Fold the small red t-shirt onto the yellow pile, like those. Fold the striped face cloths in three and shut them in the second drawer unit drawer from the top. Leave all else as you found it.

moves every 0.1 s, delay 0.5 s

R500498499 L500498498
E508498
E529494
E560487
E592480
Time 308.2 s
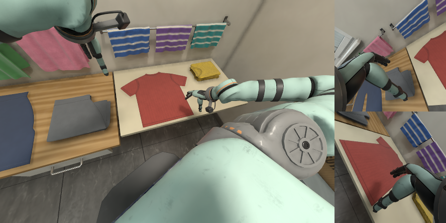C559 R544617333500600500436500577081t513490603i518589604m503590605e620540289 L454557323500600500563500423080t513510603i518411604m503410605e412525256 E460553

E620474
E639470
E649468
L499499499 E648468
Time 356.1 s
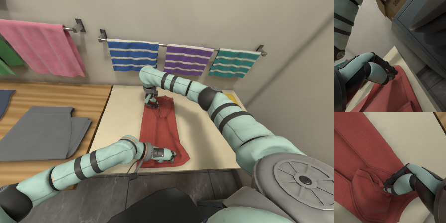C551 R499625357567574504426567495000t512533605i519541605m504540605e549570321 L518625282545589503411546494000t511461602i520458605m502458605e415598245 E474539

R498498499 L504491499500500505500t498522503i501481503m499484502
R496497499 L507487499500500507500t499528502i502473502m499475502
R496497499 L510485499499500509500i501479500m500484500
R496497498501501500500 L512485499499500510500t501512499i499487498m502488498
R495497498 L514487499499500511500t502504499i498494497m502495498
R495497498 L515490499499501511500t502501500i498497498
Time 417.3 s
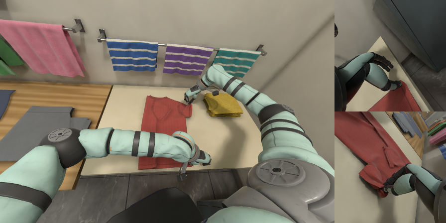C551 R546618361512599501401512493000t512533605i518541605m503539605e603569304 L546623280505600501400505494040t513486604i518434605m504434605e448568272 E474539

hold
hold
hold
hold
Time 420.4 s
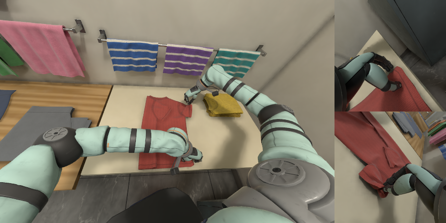C551 R546618361512599501401512493000t512533605i518541605m503539605e603569304 L540629283500600500400500493040t513487604i518434605m504434605e446570272 E474539

L498501499t500495500i500505500m500505500
L497501499t500495500
L497501499t500495500i500505500m500505500
L497501499t500496500i500505500m500505500
L497501499t500496500i500505500m500505500
L497501499t500496500i500505500m500505500
L496501499t500496500i500505500m500505500
L496501499t499495500i500505500m500505500
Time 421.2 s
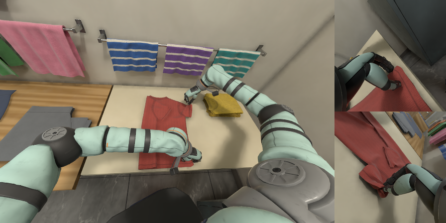C551 R546618361512599501401512493000t512533605i518541605m503539605e603569304 L539629283500600500400500493032t513484605i518439605m504439605e446569272 E474539

L497500499t499496500i500505500m500505500
L497501499t499496500i500505500m500506500
L497501499t500496500i500505500m500506500
L496501499t499495500i500506500m500506500
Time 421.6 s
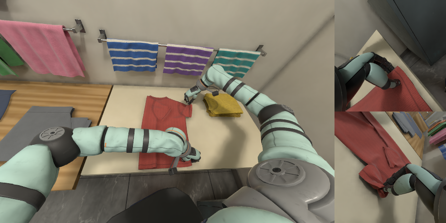C551 R546618361512599501401512493000t512533605i518541605m503539605e603569304 L538629283500600500400500493022t513480604i518445605m504445605e444569272 E474539

L496501499t499495500i500506500m500506500
L497501498t499495500i500506500m500506500
L497501499t499495500i499507499m500506500
L498501499t500494500i499507498m500506499
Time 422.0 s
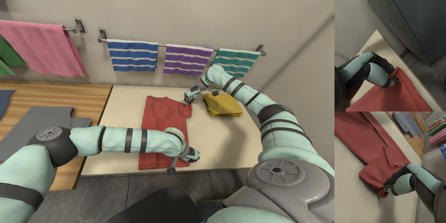C551 R546618361512599501401512493000t512533605i518541605m503539605e603569304 L537629283500600500400500493011t513475605i518451606m504452606e443569272 E474539

Lt500494500
Lt500492498i499506498
L498501499t501485495i499511496m500508496
Lt502479492i498515494m501510495
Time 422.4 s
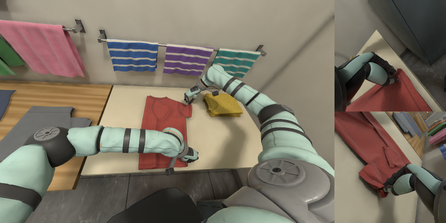C551 R546618361512599501401512493000t512533605i518541605m503539605e603569304 L536629283500600500400500493002t513471605i518456606m504457607e442569272 E474539

hold
hold
L499501499
hold
hold
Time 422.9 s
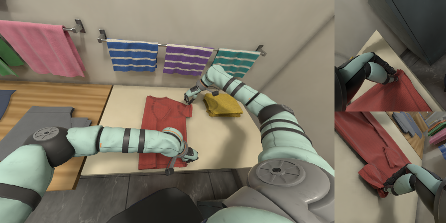C551 R546618361512599501401512493000t512533605i518541605m503539605e603569304 L536629283500600500400500493000t513470605i519458606m503459607e442569272 E474539

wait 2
R497495498500500498500 L498498499501500499500
R493491498501500497500 L497495499501500498500
R489488497501500495500 L496492499500500496500
R486486496500500494500 L494489498500500495500
R485484496500500494500 L493489498501500494500
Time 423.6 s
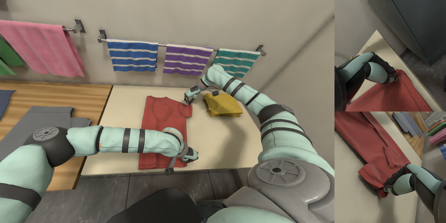C551 R546618361512599501401512493000t512533605i518541605m503539605e603569304 L536629283500600500400500493000t514470606i519458605m507459607e442569272 E474539

R484484496501500495500 L493490498501500494500
R484486497501500495500 L492492498500500494500
R483488497500500495500 L492493498500500494500
R482490496500500495500 L492495498501500494500
